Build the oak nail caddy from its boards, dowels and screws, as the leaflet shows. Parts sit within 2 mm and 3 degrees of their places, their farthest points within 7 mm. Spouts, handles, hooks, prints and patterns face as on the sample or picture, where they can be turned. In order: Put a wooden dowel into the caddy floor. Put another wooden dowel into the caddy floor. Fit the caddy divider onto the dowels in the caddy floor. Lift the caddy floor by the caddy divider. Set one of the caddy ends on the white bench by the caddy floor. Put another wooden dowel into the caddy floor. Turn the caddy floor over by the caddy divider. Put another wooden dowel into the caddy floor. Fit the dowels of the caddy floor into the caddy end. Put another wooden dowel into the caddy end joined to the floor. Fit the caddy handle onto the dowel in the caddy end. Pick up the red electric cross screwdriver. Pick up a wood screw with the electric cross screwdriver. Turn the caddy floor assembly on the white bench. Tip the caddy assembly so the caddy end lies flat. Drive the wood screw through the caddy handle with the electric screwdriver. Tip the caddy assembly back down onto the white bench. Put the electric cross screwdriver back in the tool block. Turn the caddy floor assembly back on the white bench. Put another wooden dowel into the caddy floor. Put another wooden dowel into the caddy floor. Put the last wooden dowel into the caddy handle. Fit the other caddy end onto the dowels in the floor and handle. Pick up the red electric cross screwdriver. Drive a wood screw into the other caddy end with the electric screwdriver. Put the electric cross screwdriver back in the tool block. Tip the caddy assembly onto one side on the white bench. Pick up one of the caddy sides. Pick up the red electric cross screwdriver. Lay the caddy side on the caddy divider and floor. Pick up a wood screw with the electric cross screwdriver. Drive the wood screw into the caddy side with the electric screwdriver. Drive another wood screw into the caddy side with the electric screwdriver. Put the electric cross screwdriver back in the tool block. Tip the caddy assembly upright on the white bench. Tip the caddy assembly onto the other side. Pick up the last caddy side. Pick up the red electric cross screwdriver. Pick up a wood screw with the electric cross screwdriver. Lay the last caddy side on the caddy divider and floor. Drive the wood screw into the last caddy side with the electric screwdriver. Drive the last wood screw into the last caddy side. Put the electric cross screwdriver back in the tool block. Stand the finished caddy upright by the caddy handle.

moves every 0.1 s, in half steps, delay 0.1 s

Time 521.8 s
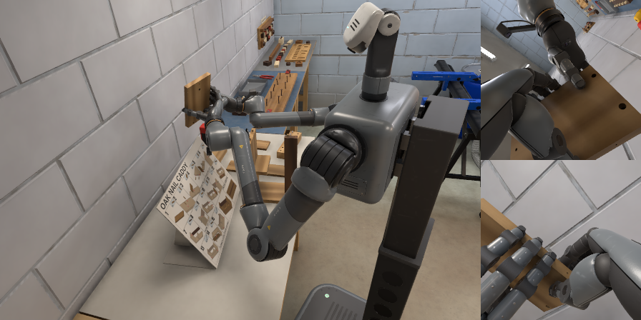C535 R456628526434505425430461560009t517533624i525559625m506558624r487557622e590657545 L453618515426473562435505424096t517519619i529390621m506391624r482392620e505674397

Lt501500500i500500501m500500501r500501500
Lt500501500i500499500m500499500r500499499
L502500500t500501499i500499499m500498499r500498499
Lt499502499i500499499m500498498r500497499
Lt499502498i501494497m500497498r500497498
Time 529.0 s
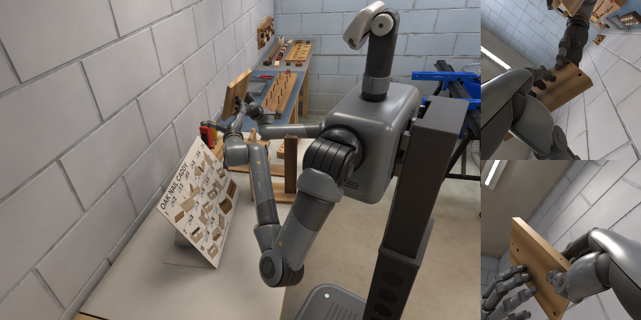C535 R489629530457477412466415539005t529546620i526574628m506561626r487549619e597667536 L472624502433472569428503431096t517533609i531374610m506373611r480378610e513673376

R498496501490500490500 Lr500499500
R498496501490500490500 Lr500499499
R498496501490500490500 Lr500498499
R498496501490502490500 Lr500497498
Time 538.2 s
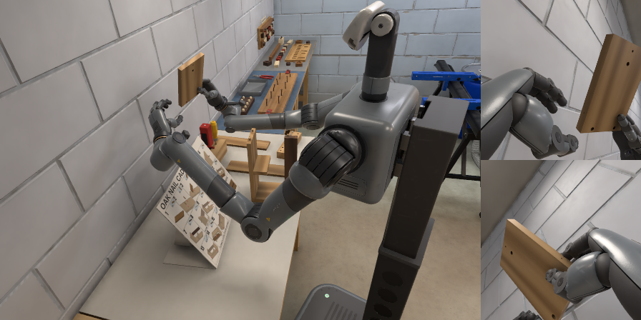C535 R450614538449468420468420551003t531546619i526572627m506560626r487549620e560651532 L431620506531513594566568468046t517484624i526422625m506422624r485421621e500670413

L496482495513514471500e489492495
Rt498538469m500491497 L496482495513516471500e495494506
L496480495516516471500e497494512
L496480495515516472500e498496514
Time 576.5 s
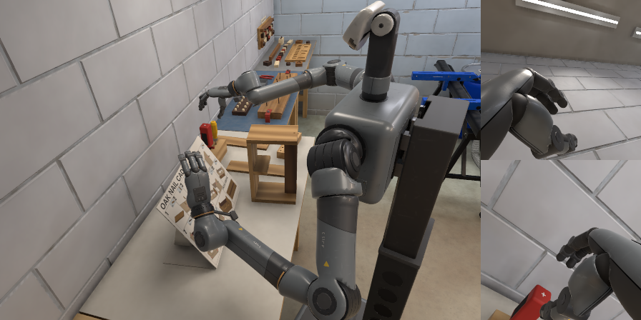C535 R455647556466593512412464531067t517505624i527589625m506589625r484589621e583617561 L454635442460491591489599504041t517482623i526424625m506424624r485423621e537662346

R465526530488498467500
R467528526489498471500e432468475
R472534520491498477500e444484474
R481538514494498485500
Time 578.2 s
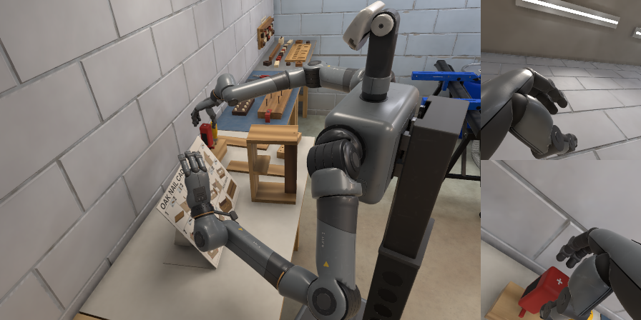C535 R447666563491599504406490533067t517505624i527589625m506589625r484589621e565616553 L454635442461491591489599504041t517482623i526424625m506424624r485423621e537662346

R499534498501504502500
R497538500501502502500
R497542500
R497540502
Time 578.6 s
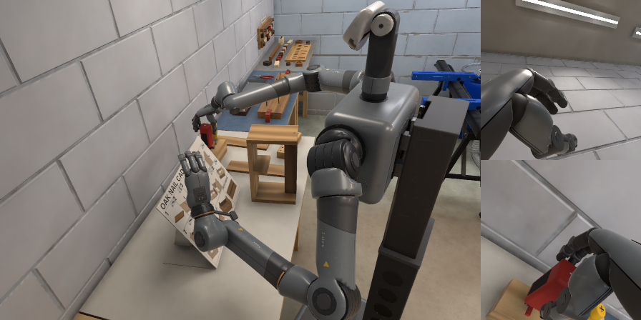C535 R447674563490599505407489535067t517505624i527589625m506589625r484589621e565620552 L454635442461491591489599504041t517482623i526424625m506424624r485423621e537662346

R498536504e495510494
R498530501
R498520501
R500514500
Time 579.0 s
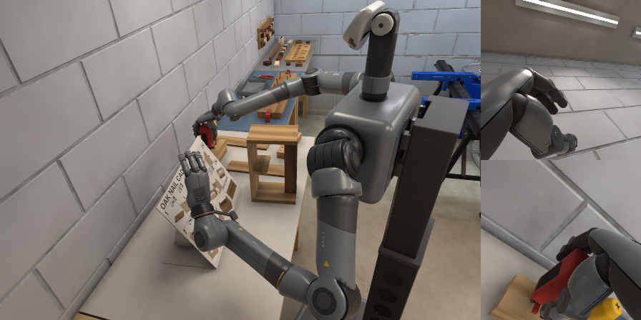C535 R446681563490599505407489535067t517505624i527589625m506589625r484589621e563623550 L454635442461491591489599504041t517482623i526424625m506424624r485423621e537662346

R498506501
hold
hold
hold
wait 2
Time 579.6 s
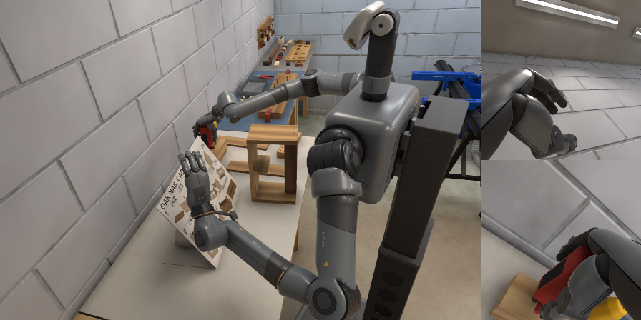C535 R446682563490599505407489535067t517505624i527589625m506589625r484589621e563623550 L454635442461491591489599504041t517482623i526424625m506424624r485423621e537662346

hold
R500498500
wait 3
Rt500505500i500496500m500495500r500495500
hold
Ri500496500m500495500r500495500
Rt500504500i500496500m500495500r500495500
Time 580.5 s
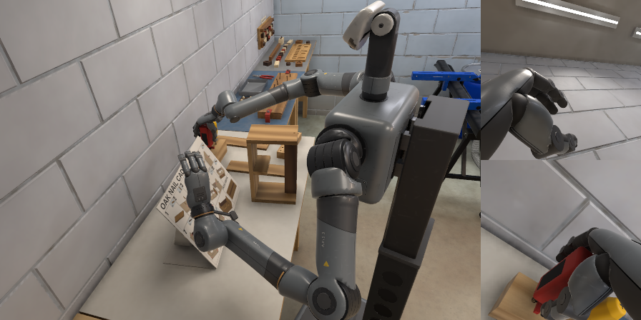C535 R446681563490599505407489535061t517508624i527586625m506586625r484585621e563623550 L454635442461491591489599504041t517482623i526424625m506424624r485423621e537662346

Rt500504500i500496500m500495500r500495500
Rt500504500i500495500m500495500r500495500
Rt500504500i500495500m500495500r500495500
Rt500504500i500495500m500495500r500495500
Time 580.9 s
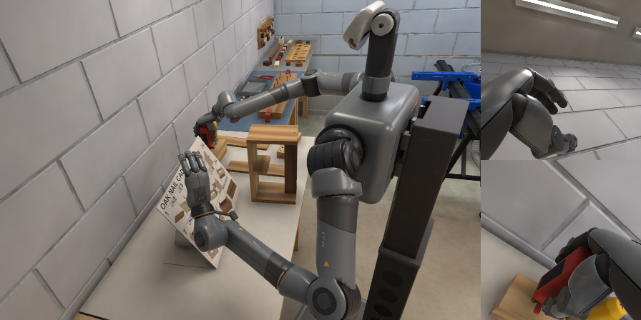C535 R446681563490599505407489535051t517513624i527581625m506580625r484580621e563623550 L454635442461491591489599504041t517482623i526424625m506424624r485423621e537662346

Rt500504500i500495500m500495500r500495500
Rt500504500i499495500m500495500r500495500
Rt500504500i499494500m500495500r500495500
Rt500499500i499494500m500498500r500495500
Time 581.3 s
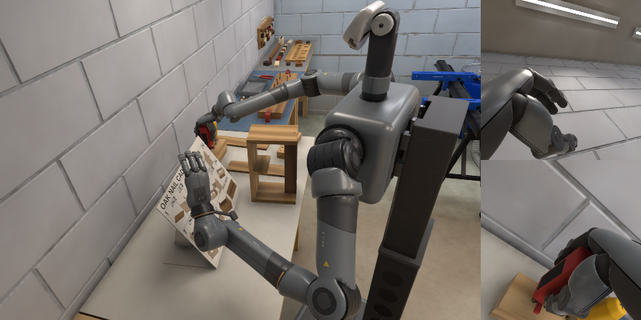C535 R446681563490599505407489535040t517517624i526574625m506574625r485573621e563623550 L454635442461491591489599504041t517482623i526424625m506424624r485423621e537662346

Rt500510498i500495499m500497499r500496500
Rt502531491i499485495m500492497
Rt505549480i498475491m500486495
Rt507551477i498472490m500484495r501492498
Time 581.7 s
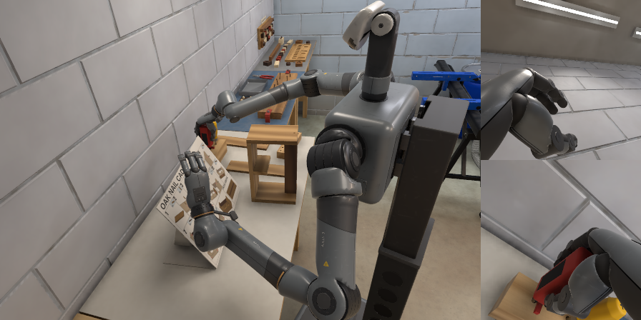C535 R446682563490599505407489535036t516519623i526572624m506573624r485569621e563623550 L454635442461491591489599504041t517482623i526424625m506424624r485423621e537662346

Rt508551476i497470489m500482494
Rm500481494
Rr501492498
hold
hold
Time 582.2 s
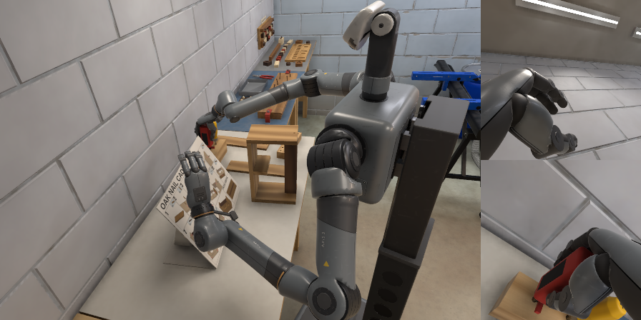C535 R446682563491599505407489535035t516520623i526571624m506572625r486568621e563623550 L454635442461491591489599504041t517482623i526424625m506424624r485423621e537662346

hold
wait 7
Rt509551475m500482493
R500496500
R500490500
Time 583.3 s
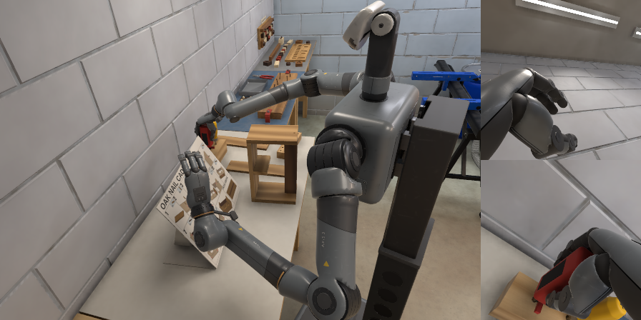C535 R446681563491599505407490535035t517520623i526571624m506572625r486567621e563623550 L454635442461491591489599504041t517482623i526424625m506424624r485423621e537662346

R500480500
R500468500
R502462499
R502454499
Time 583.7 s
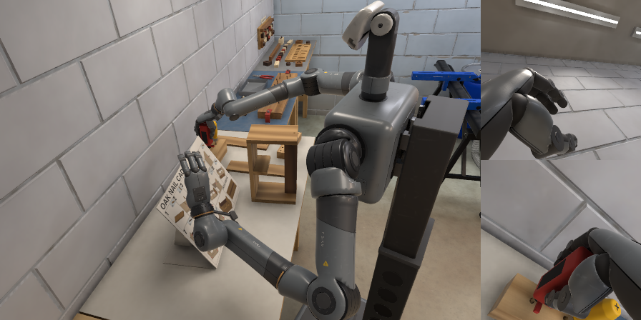C535 R446677563491599505407490535035t518520623i526572624m506572625r486567621e564621551 L454635442461491591489599504041t517482623i526424625m506424624r485423621e537662346

R500446500
R498440501
R506442501500502500500
R519448506501508502500e519472516
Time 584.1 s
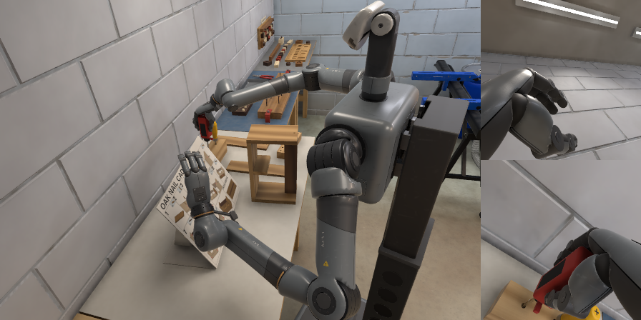C535 R446666563491599505407490535035t518520623i526572624m506572625r486567621e565616552 L454635442461491591489599504041t517482623i526424625m506424624r485423621e537662346

R540462511501514502500
R563476516500522500500
R584488521497530500500
R596496524497534500500
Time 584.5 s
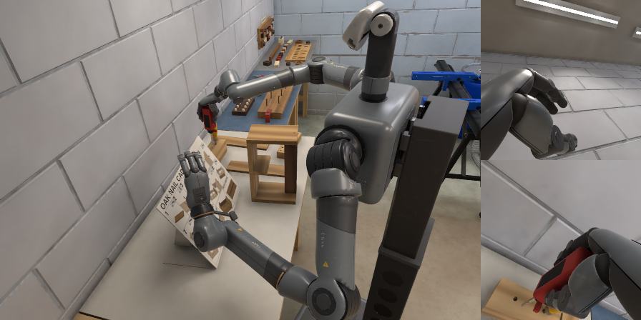C535 R454659565491599506411489544035t518520623i526572624m506572624r486567621e572613557 L453635442461491591489599504041t517482623i526424625m506424624r485423621e537662346

R600500526499536498500
R600500526499536498500e574490521
R600500526499536498500e573482516
R602500525499538498500
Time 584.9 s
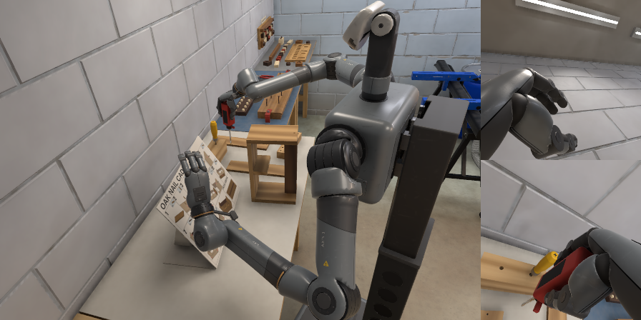C535 R478659572492599507428489569035t518520623i526572624m506572624r486567621e593611563 L454635442461491592489599504041t517482623i526424625m506424624r485423621e537662346

R603500527497538500500
R603500527497536500500
R603502527498536497500
R600502526498538497500
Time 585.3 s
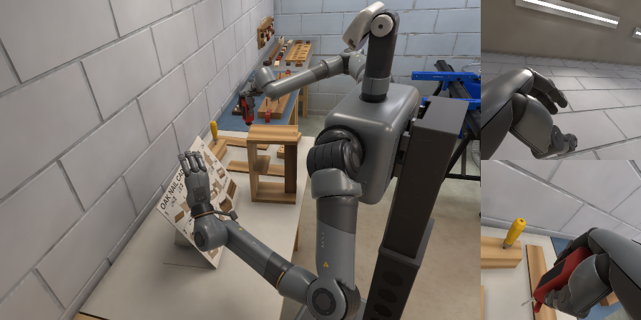C535 R500660578494600508450490586035t518520623i526572624m506572624r486567621e609608564 L454635442461491592489599504041t517482623i526424625m506424624r485423621e537662346

R600500526499538498500
R603500527499538498500e562468487
R598502526498536497500e561466486
R589506524498532497500e553472484
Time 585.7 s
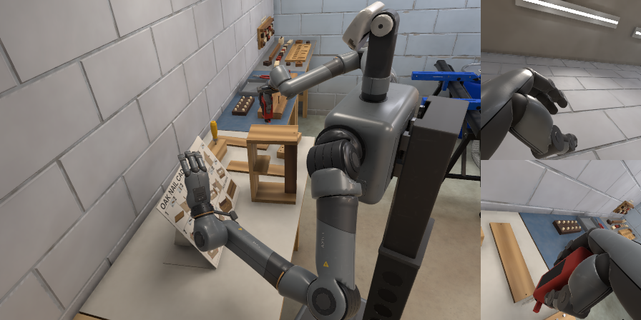C535 R522660583496600508476491597035t518520623i526572624m506572624r486566621e622601561 L454635442461491592489599504041t517482623i526424625m506424624r485423621e537662346

R573516519499526498500
R548522512499518498500t506551475r500493498
R526530506499510498500
R510532503
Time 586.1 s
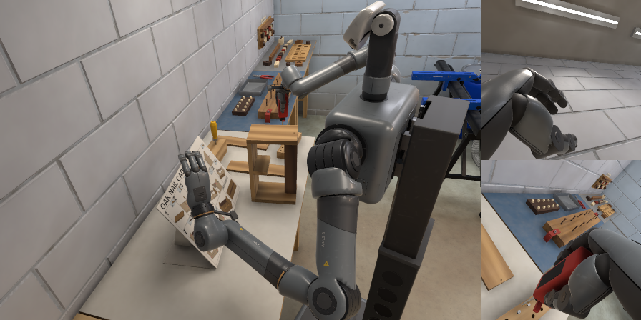C535 R536664587498600507492493599035t518520623i526572624m506572624r486566621e629599559 L454635442461491592489599504041t517482623i526424625m506424624r485423621e537662346

R501528502
R500518500
R500508497
hold
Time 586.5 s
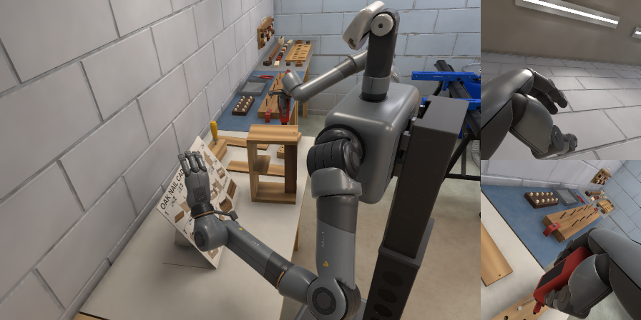C535 R536670587499600507493493600035t518520623i526571624m506572624r486566621e628601560 L454635442461491591489599504041t517482623i526424625m506424624r485423621e537662346

hold
hold
R500500500
hold
R500504500
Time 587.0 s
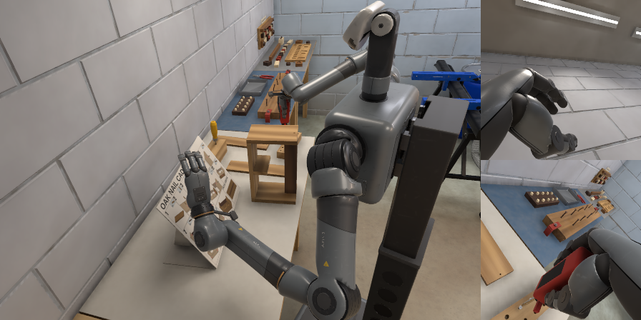C535 R536670587499600507493493599035t518520623i526571624m506572624r486566621e628602560 L454635442461491591489599504041t517482623i526424625m506424624r485423621e537662346

R500506500499500498500
R502506499
R500506500
R499506498
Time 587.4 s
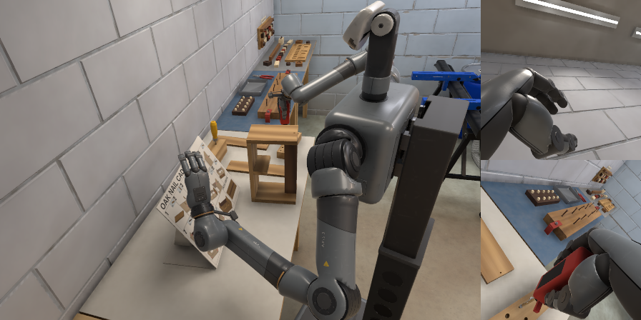C535 R536672587499600507493493600035t517520623i526572624m506572624r486566621e627602560 L454635442461491591489599504041t517482623i526424625m506424624r485423621e537662346

R502508499
R502510499
hold
hold
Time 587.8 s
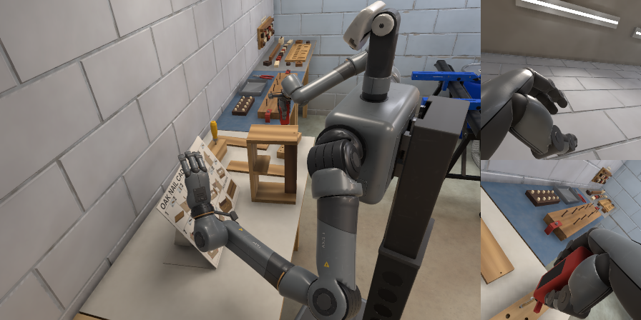C535 R536672587499600507493493599035t517520623i526571624m506572624r486566621e627603560 L454635441461491591489599505041t517482623i526424625m506424624r485423621e537662346

R501504502
R501496502
R500488500
R500474500
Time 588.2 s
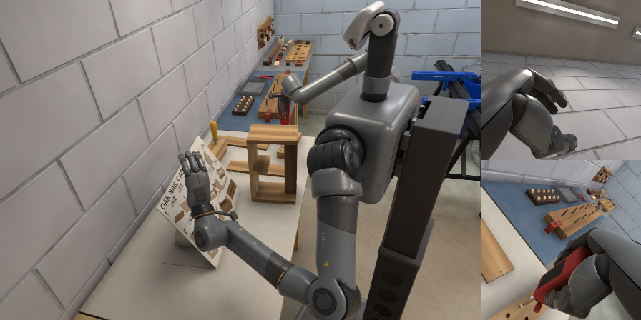C535 R536672587500600506493494600035t517520623i526571624m506572624r486566621e627602560 L454635442461491591489599504041t517482623i526424625m506424624r485423621e537662346

R500462500
R500456497
R500456497
R500464500
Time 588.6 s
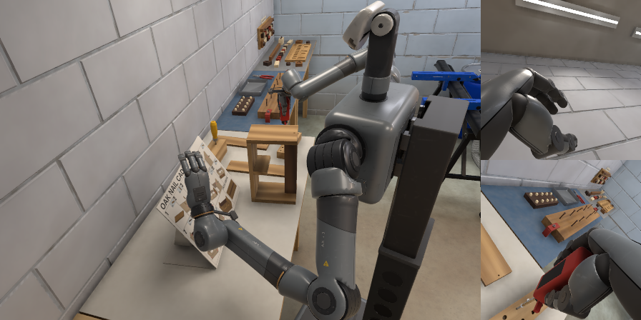C535 R536666587499600507493493600035t517520623i526571624m506572624r486566621e628600559 L454635442461491591489599504041t517482623i526424625m506424624r485423621e537662346

R500474500
hold
hold
hold
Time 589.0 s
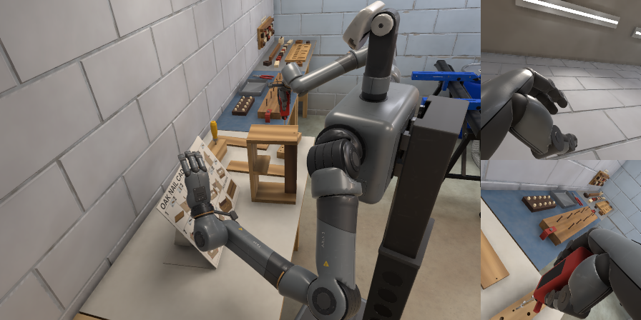C535 R536661587499600507493493600035t517520623i526571624m506572624r486566621e629598559 L454635442461491591489599504041t517482623i526424625m506424624r485423621e537662346

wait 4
R499494498 L500496500
R499486498e500482500 L502488499e500488500
R500472500e500468500 L500474497e500472500
R502458499t505551475e502460499 L500462497e500460500
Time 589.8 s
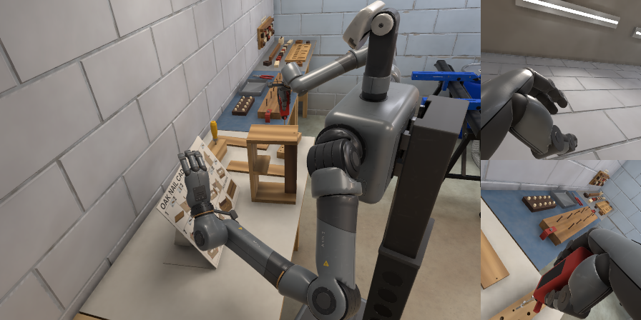C535 R536660587499600506493494600035t517520623i526571624m506572624r486566621e629597559 L454634442461491592489599504041t517482623i526424625m506424624r485423621e537661346

R502450499e502456499 L502452499e500458500
R502448499e502454499 L502450499e500458500
R500450500e502456499 L500454500e500458500
R499454498e502458499 L500458500e500458500
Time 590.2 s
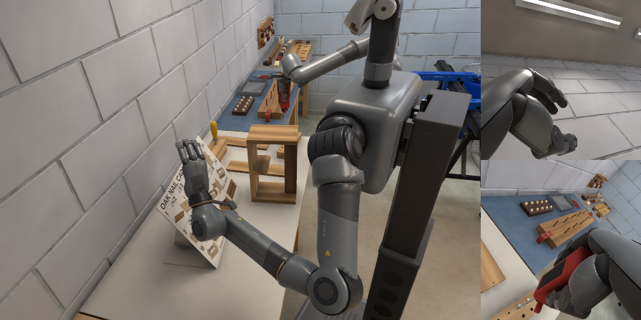C535 R536649587499600506493494600035t516520623i526571624m506572624r486567621e629585559 L454622442461491592489599504041t517482623i526424625m506424624r485423621e537650346

R499456498e502458499 L499458498e500458500
R500458500e502458499 L500460497e500458500
R500458500e502458499 L502460499e500460500
R502458499e502460499 L500462500e500462500
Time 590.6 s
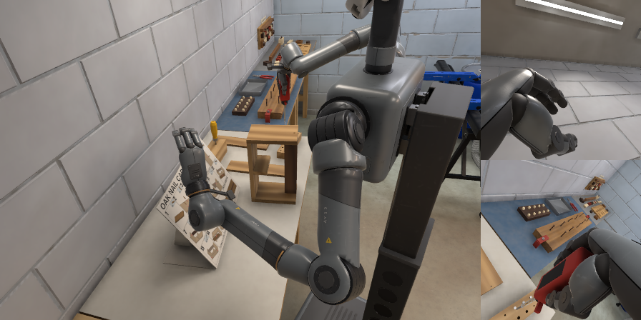C535 R536640587499600506493494600035t516520623i526571624m506572624r486567621e629578559 L454614442461491592489599504041t517482623i526424625m506424624r485423621e537643346

R502460499e502462499 L500462500e500462500
R502460499e502462499 L500462497e500462500
R499460498e500462500 L500462497e500462500
R499458498e500460500 L500462500e500462500
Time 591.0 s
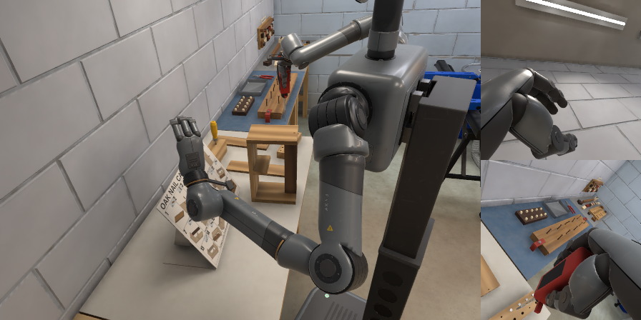C535 R536632587499600506493494600035t516520623i526571624m506572624r486567621e629570559 L454606442461491592489599504041t517482623i526424625m506424624r485423621e537634346

R500462500e500462500 L500466500e501462502
R502474499t508551475r500492497e500466500 L502476499e501464502
R502488499 L502490499e501480502
hold
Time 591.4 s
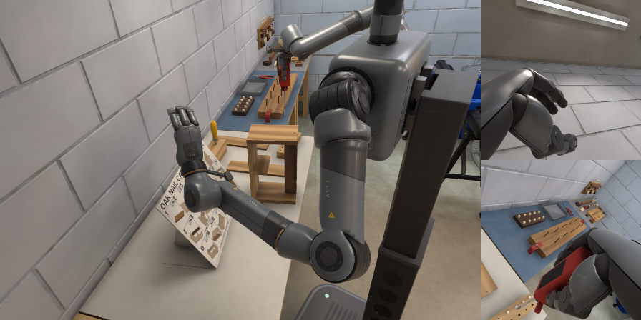C535 R536624587499600507493493600035t516520623i526571624m506572624r486567621e629561559 L454598442461491591489599504041t517482623i526424625m506424624r485423621e537625346

hold
R499496498
hold
hold
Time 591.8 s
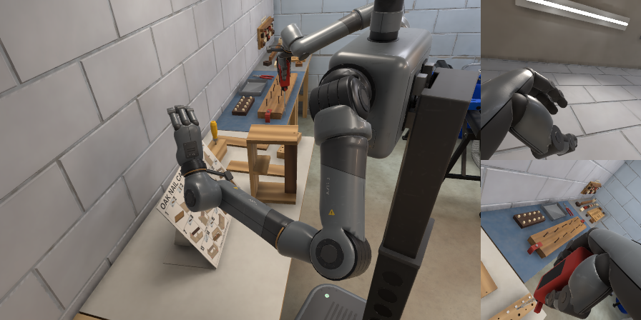C535 R536625587499600507493493600035t517520623i526571624m506572624r486566620e629561559 L454599442461491591489599504041t517482623i526424625m506424624r485423621e537625346

B494500500
B482500500
B468500500
B456500500
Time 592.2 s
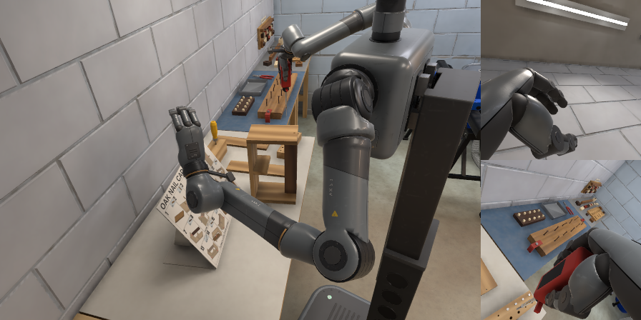C535 R539626585500600506493494600035t517520623i526571624m506572624r486566620e632561557 L456599440461492592489599504041t517482623i526424625m506424624r485423621e540625344

B447500500
B442500500
B440500500
B441500500
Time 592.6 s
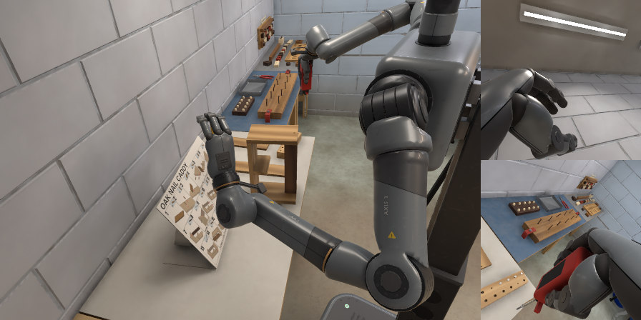C535 R563624568499600507493493600035t517520623i526571624m506572624r486566620e655561540 L480598423461491591488599505041t517482623i526424625m506424624r485423621e563625328

B445500500
B453500500
B464500500
B476500500
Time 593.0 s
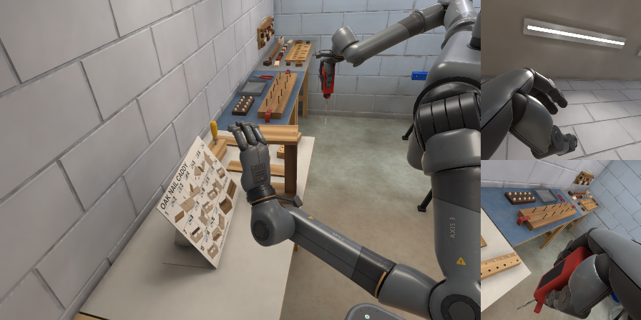C535 R580624556499600507493493600035t517520623i526571624m506572624r486566620e672561528 L498598410461491591488599505041t517482623i526424625m506424624r485423621e580625315

B489500500
hold
hold
hold
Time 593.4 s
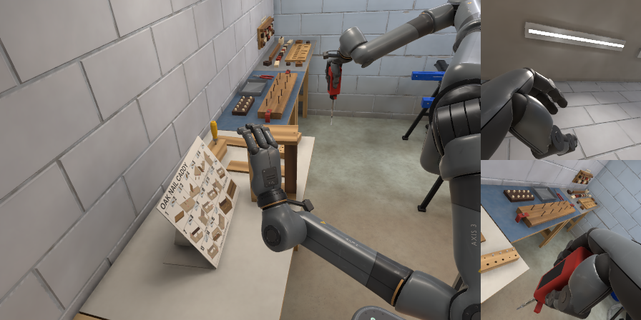C535 R581625555499600507493493600035t517520623i526571624m506572624r486566620e674561526 L499599409460492591489599504041t517482623i526424625m506424624r485423621e583625314

hold
hold
L505496494
hold
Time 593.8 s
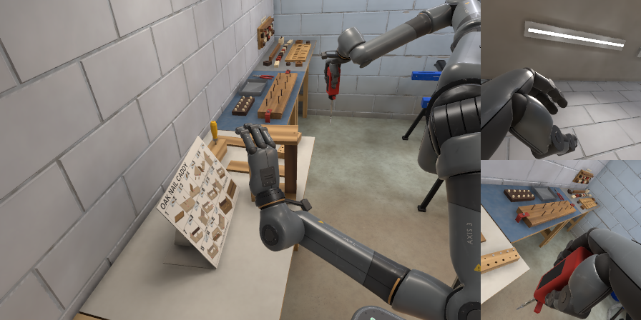C535 R582624555499600507493493600035t517520623i526571624m506572624r486566620e674561526 L499598409461491591489599504041t517482623i526424625m506424624r485423621e582625314

hold
hold
R494492492500498500500
R489484481500494500500t508551475i498471490r500493498
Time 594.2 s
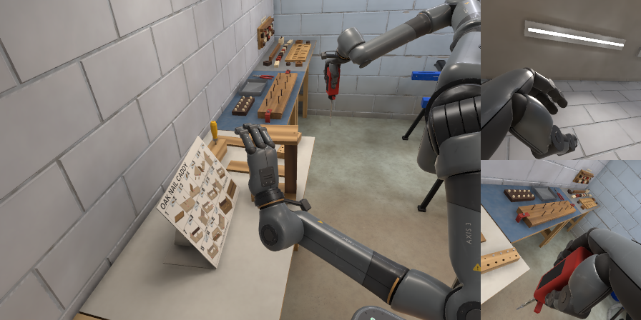C535 R581624554499600506492494600035t517520623i526571624m506572624r486566620e674561526 L498599410461492592489599504041t517482623i526424625m506424624r485423621e582625314

R474474464500490500500
R459466450500486500500
R449458440500480500500
R442452433500478500500
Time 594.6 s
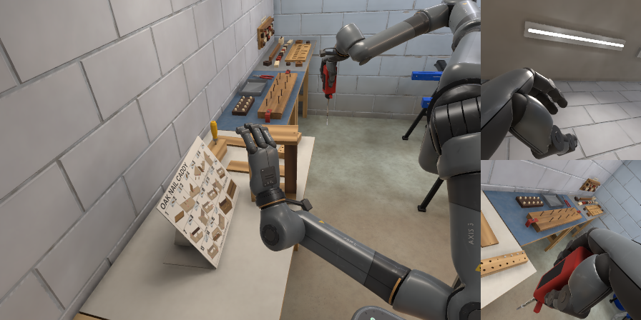C535 R575619546499600506484493598035t518520623i526572625m506572624r486566620e671562528 L499598409461491591489599504041t517482623i526424625m506424624r485423621e582625314

R441452432500478500500
R441450429500478500500
R443450428500478500500e443498509
R442450431500478500500e437494506
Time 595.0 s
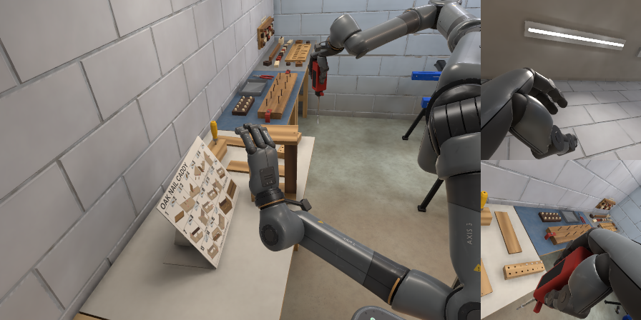C535 R562609531498600506468493594035t518520623i526572625m506572624r486566620e661563530 L499598409461491591489599504041t517482623i526424625m506424624r485423621e582625314

R442452431500478500500e439494504
R441452429500476500500
R442450431500476500500
R444452432498478501500
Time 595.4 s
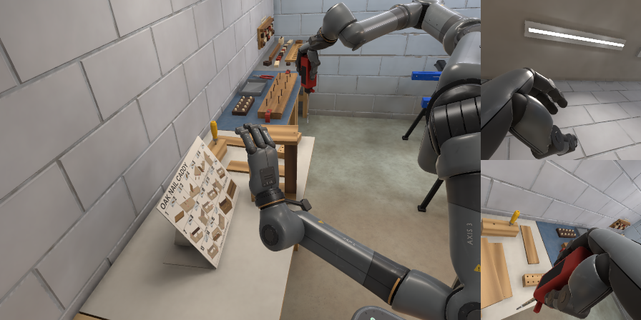C535 R547597514497600506450493586035t518520623i526572625m506572624r486566620e643562531 L499599409460491591489599504041t517482623i526424625m506424624r485423621e582625314

R447458437498480501500
R453470442500482500500
R468488459500486500500e461496491
R480508475500492500500e479500495
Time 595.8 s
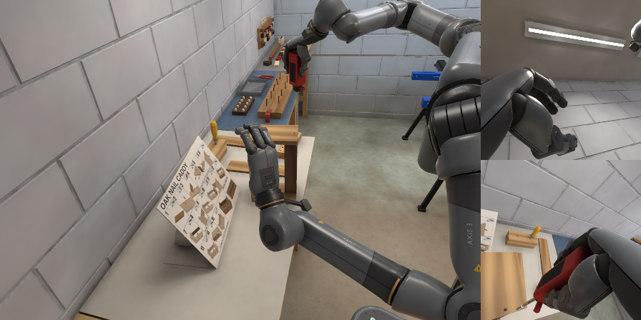C535 R537591502497600505438494579035t518520623i526572625m506572624r486566620e631561529 L499599409460491591489599504041t517482623i526424625m506424624r485423621e582625314

R492522489e492504499
R500526497500498503500
R503522500
R503512500
